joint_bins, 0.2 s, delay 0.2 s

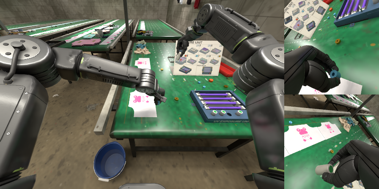R joints 112 23 -96 36 104 -71 -6, 709 -221 276, 0 0 -100, 94 34 0, 8, tips 13 25 104, 13 53 105, 6 38 52, -9 36 47, -18 35 43. L joints 116 14 -112 105 76 -46 62, 481 -83 106, 0 0 -100, -77 64 0, 10, tips 12 -27 104, 20 -49 105, 6 -50 105, -9 -36 47, -18 -35 42. Torso joints 594. Base. Head 0 42. Camera 137 1 471, 74 0 -67, 0 -100 0

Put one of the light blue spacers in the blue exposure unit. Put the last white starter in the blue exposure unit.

129 130 128 131 128 128 130 0 128 128 128 128 128 128 128 128 128 128 128 128 128 128 128 129 128 128 129 128 128 129 0 129 128 128 128 128 128 128 128 128 128 128 128 128 128 128 128 155 93 128 128 128
